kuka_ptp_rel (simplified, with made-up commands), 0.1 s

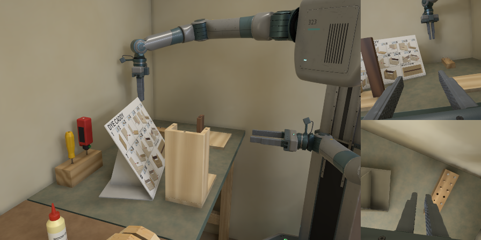R joints 88 73 -103 72 94 -76 33, 552 -685 227, 0 0 -100, -57 -82 0, 17. L joints 22 13 -119 110 -77 -71 -88, 235 -185 136, 67 -74 -1, -74 -67 0, 76. Torso joints 864. Base. Camera 1007 618 538, -44 -85 -30, -89 46 0

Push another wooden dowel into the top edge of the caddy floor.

R: PTP_REL {A1 -3.20, A2 0.05, A3 -0.14, A4 -2.12, A5 1.24, A6 3.06, A7 -3.70}
